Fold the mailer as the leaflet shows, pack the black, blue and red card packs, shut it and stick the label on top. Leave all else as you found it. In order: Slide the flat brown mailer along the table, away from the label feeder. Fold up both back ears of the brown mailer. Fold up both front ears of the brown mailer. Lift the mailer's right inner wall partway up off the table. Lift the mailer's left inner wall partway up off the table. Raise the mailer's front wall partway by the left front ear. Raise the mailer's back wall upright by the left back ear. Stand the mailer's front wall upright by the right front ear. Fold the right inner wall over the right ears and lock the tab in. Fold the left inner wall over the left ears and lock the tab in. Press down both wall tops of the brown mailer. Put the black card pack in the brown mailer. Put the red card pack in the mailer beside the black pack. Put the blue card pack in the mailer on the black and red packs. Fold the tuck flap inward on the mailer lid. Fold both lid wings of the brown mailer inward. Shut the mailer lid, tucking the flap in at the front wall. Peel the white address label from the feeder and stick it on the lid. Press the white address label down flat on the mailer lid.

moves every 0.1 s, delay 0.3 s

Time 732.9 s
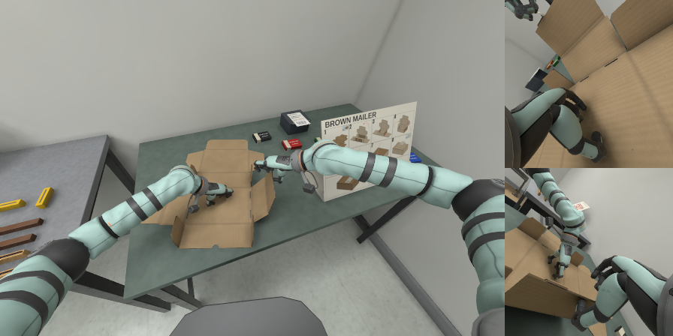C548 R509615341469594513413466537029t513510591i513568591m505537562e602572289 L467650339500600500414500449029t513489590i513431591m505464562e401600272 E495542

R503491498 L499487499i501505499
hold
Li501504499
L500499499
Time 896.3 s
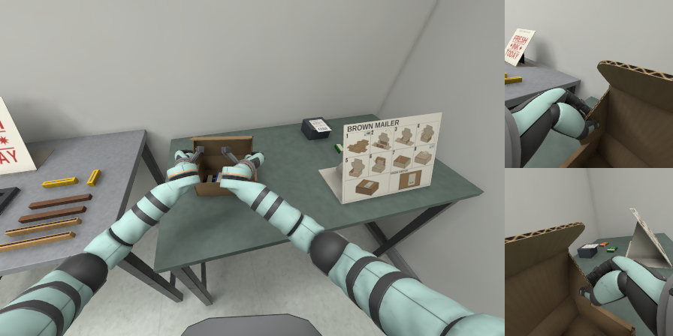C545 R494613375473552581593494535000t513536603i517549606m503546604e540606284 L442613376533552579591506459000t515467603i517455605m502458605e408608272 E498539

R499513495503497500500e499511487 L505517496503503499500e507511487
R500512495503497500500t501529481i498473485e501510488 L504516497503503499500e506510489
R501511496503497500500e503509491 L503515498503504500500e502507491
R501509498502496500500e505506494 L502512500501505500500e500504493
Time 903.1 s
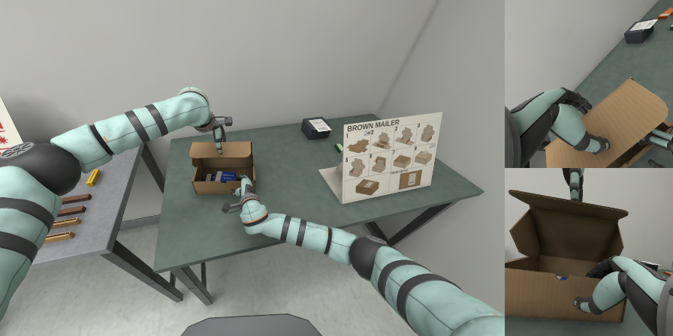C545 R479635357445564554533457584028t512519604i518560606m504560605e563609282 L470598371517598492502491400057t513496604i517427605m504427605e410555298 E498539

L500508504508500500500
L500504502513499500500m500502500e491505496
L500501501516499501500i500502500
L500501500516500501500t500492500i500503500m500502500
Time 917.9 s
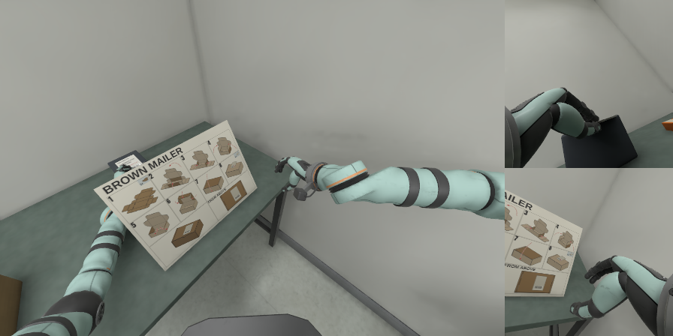C545 R516599333463591519480472594047t512509604i518569606m504569606e609559283 L377632373497540592540585464003t513470605i518458606m504450606e407617257 E498539

L503496496t505468480
L505494493500500500500t505469482i496525485m500513494
L508490491
L510484489t507470482
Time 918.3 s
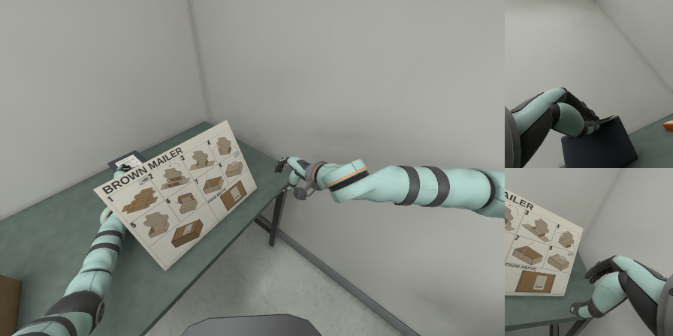C545 R516598333463591519480472594047t512509604i518569606m504569606e609558283 L377632373497540592540585465000t512466603i518459605m504453605e407617257 E498539

L509480490t510469482i497521487
L507478492
L505475495t511475487i497516491m503509496
L503473498t511478489i498514492m503507496
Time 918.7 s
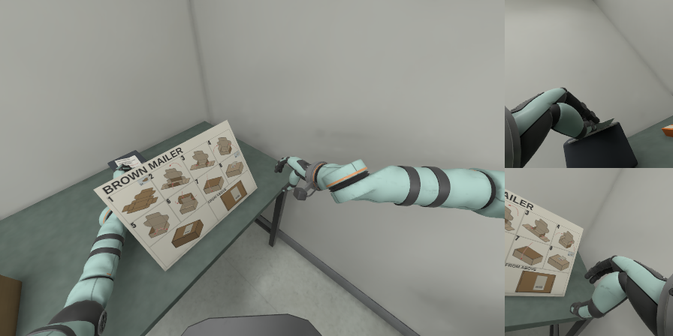C545 R516598333463591519480472594047t512509604i518569606m504569606e609558283 L380628371496540592540585465000t508465603i518463604m501454605e410620253 E498539

L501469501500501500500
L498465510500504499500
L498463519499508498500
L502468524497512496500
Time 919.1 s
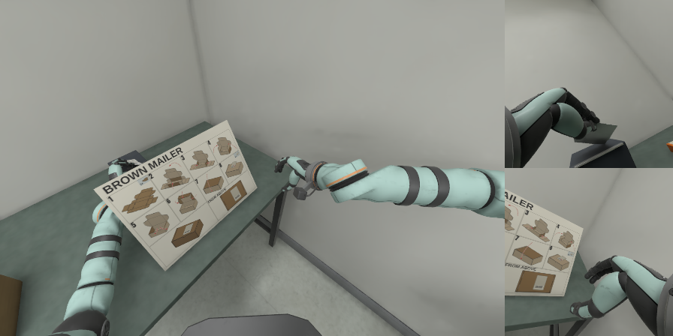C545 R516599333463591519480472594047t512509604i518569606m504569606e609558283 L382618369496540591540585464000t508466603i518463604m503454605e412622250 E498539

L507476524496515495500t511476488i498516491m501509496
L516480515496516495500t512473485i497518489m501510495
L524481505496515495500t513470482i497520488m500511494
L529483499497514496500t513469481i497521487m500512493
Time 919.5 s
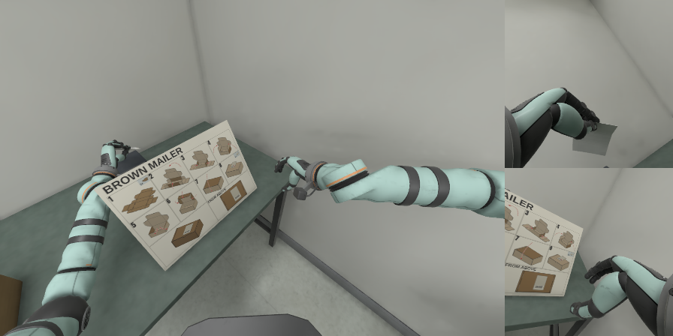C545 R516598333463591519480472594047t512509604i518569606m504569606e609558283 L383603377508542590538582458000t509465603i517462604m503454605e400614256 E498539

L527486497497513496500
L517492497
Lm497513492
L501498499500501500500t514475486i498515491m496512493
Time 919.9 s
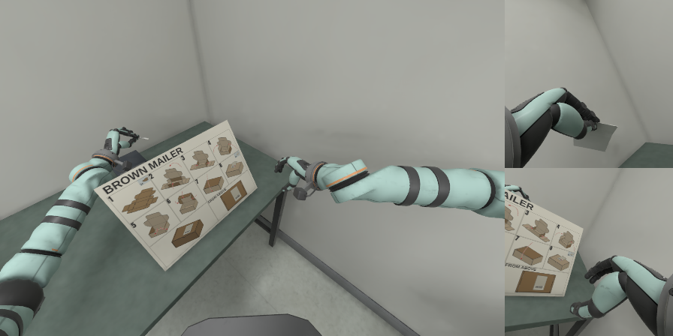C545 R516598333463591519480472594047t512509604i518569606m504569606e609558283 L393596381531545583533577446000t509465603i518463604m504454605e386601259 E498539

Lt515479489i498513493m497511494
Lm501508496
Lt515477488i498516491m502506497
hold
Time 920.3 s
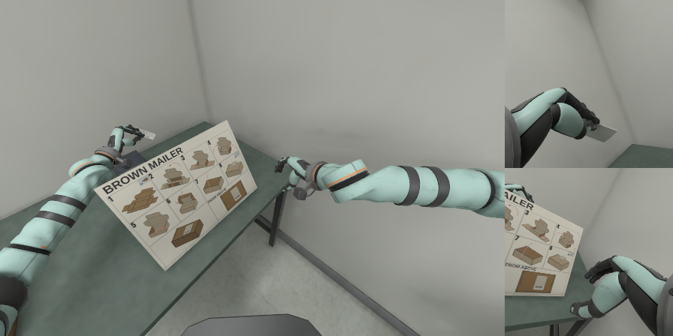C545 R516598333463591519480472594047t512509604i518569606m504569606e609558283 L397594380537546580531575442000t508464602i517463604m503454605e383597259 E498539

hold
hold
hold
B499502504
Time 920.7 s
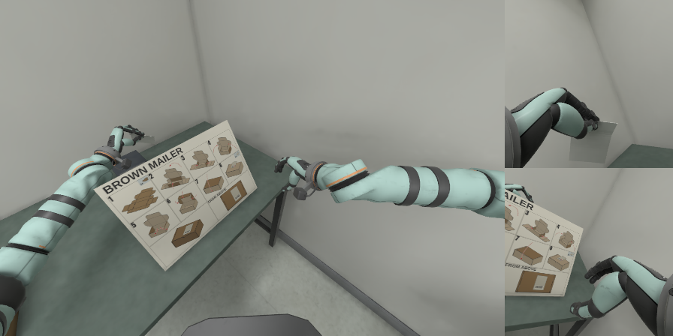C545 R516598333463591519480472594047t512509604i518569606m504569606e609558283 L397594380538546580531575442000t511465603i518461605m503455604e382597259 E498539

B494508518
R500498498 Lt513478489i498518490m501507497 B488516535
B483523549
B480527557
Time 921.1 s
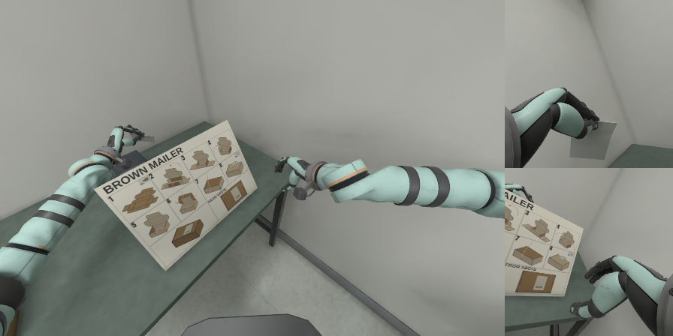C545 R516599333463591519480472594047t512509604i518569606m504569606e609558283 L397594380538546580531575442000t511465603i518460605m503455604e382597259 E498539

B480528559
B482526555
Lt514477488 B485520543
B491512527
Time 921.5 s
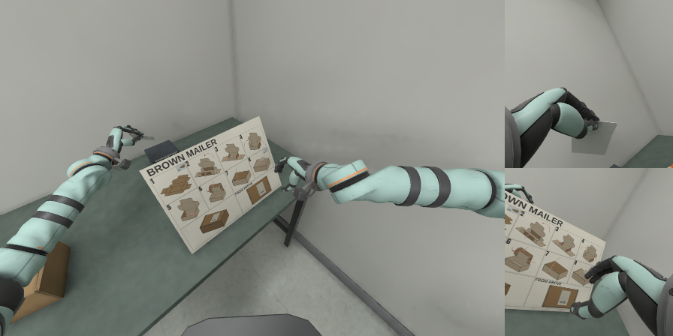C545 R516598332463591519480472594047t512509604i518569606m504569606e609558282 L397594380538546580531575442000t511465603i517461605m503455605e382597258 E498539

B496505512
B498507514
B495515528
B492524545
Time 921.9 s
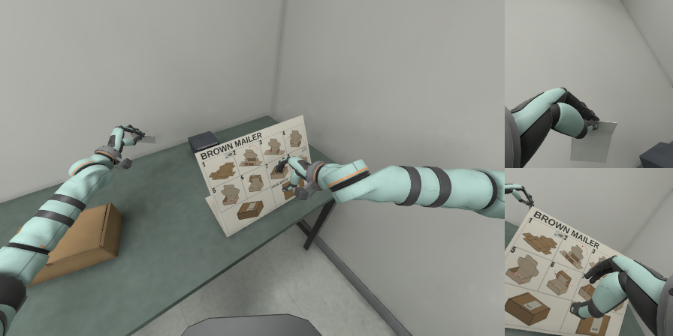C545 R517598333464591519480472594047t512509604i518569606m504569606e611558284 L398594381538546580531575442000t511465603i517461605m503455605e384597259 E498539

B489530556
B488532560
B489531557
B491526549
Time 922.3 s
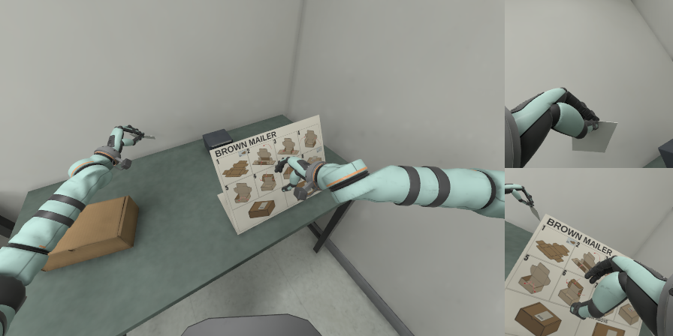C545 R515599333462591519481472594047t512509604i518569606m504569606e603558283 L396594380537547580530575442000t511465603i517461605m503455605e376597255 E498539

R507500501500500501500 B493518535
B497509518
B499505511
B500511520
